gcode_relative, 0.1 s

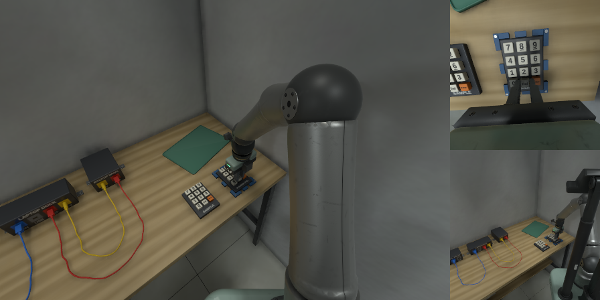R 511 99 45, 3 2 -100, 64 -77 0, 18. Base. Head 0 45. Camera 14 151 683, 71 0 -71, 1 -100 0

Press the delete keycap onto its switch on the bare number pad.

G91 G1 X0.0 Y0.0 Z0.0 A0.0 B0.0 C0.0 S0.0
